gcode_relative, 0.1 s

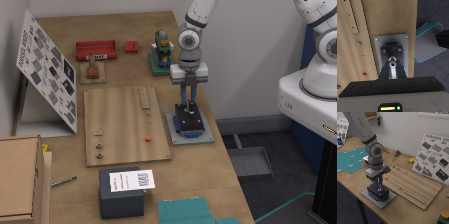R 362 -289 85, -1 0 -100, -88 47 0, 19. Base. Camera 1316 889 1020, -50 -67 -54, -80 60 0

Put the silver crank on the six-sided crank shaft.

G91 G1 X-0.4 Y-0.2 Z-2.0 A0.0 B0.0 C0.0 S12.4
